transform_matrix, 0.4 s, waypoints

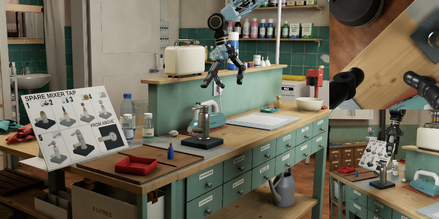R 688 113 276, -23 -6 -97, 65 73 -20, 57, tips 0 -42 176, 30 122 159, 0 39 178, -30 122 159. Camera -391 1740 482, 66 -73 -17, -74 -67 0
matrix: -0.724 0.652 -0.227 0.688 0.678 0.732 -0.061 0.113 0.126 -0.198 -0.972 0.276; gripper: 0.057; thumb: 0.000 -0.042 0.176; index: 0.030 0.122 0.159; middle: 0.000 0.039 0.178; ring: -0.030 0.122 0.159

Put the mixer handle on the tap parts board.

matrix: -0.361 0.927 -0.098 0.706 0.916 0.372 0.147 0.165 0.173 -0.037 -0.984 0.270; gripper: 0.058; thumb: 0.000 -0.041 0.176; index: 0.030 0.126 0.156; middle: 0.000 0.040 0.178; ring: -0.030 0.126 0.156
